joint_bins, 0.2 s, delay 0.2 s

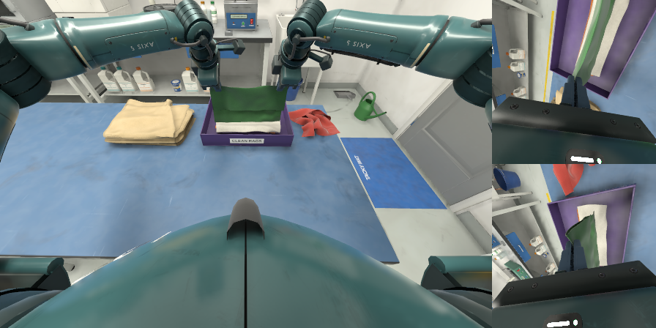R joints 103 26 -98 79 -103 68 -34, 639 -113 206, 53 4 -85, -85 -1 -53, 3. L joints 101 24 -97 79 -105 69 -32, 637 91 206, 53 -6 -85, -85 0 -53, 3. Torso joints 347. Base. Head 0 52. Camera 105 0 468, 62 0 -78, 0 -100 0

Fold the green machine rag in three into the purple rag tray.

128 128 128 128 128 128 128 10 128 128 128 128 128 128 128 10 128 128 128 128 128 128
